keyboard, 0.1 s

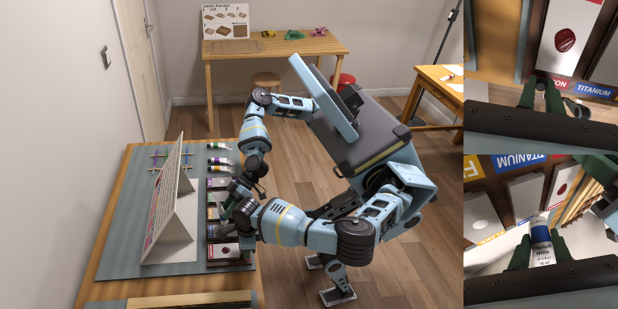R -39 866 736, -58 59 -56, 37 -43 -83, 33. L 39 930 620, 1 100 0, -7 0 100, 17. Base. Camera 972, -1 63 78, 100 1 0

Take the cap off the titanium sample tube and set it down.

R> x2 L> f3 x2
